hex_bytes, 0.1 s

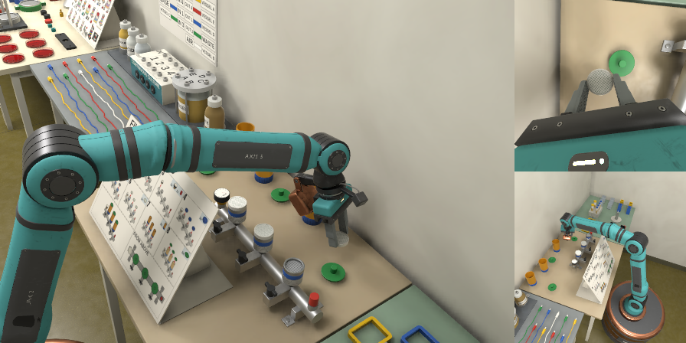R 243 822 835, 25 95 -17, -58 1 -81, 45. Base. Camera 901, 3 61 80, 100 -5 0

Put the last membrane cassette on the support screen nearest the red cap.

86A8FD776740800A4E9E4800800800
